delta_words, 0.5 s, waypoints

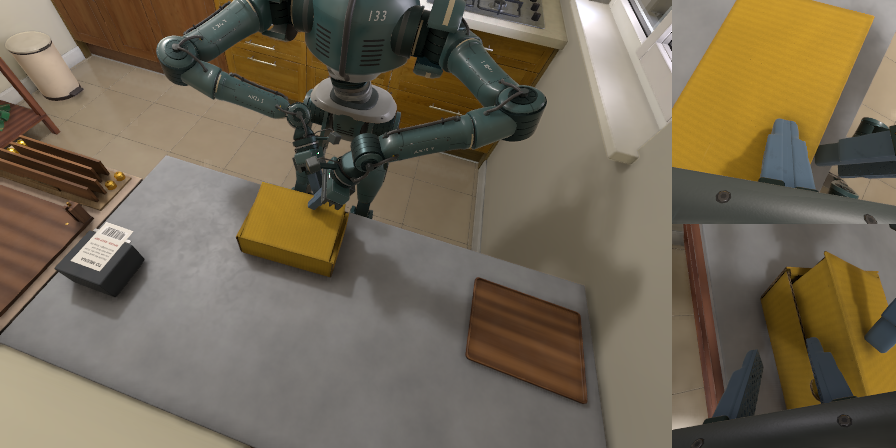R 12 675 551, 32 71 -63, -26 -57 -78, 42. L -5 630 480, -50 86 0, 2 1 100, 0. Base. Camera 762, 7 83 56, 100 -8 0

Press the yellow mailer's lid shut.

R left 35 up 41 away 30 tipaway 0 L right 2 down 38 away 5 tipaway 0 B500500500
